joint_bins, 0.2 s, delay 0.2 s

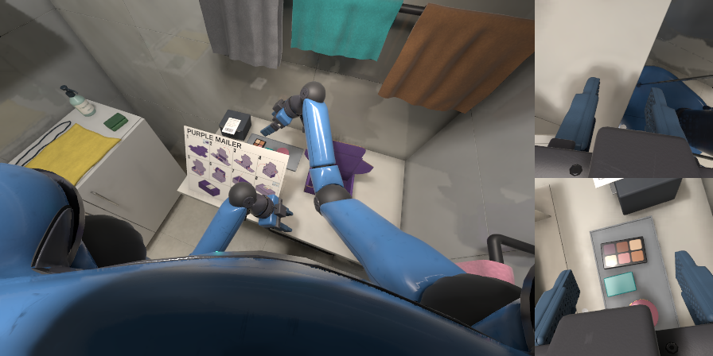R joints -18 37 80 30 -94 -47, 641 82 185, 17 58 -79, 96 -29 0, 94. L joints -28 -16 135 33 -98 -49, 287 -30 98, 1 -61 -79, -100 -3 1, 46. Torso joints 709. Base. Camera 94 10 756, 47 7 -88, 15 -99 0

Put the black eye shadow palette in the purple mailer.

125 133 94 132 149 114 254 128 128 128 128 128 128 124 128 128 128 128
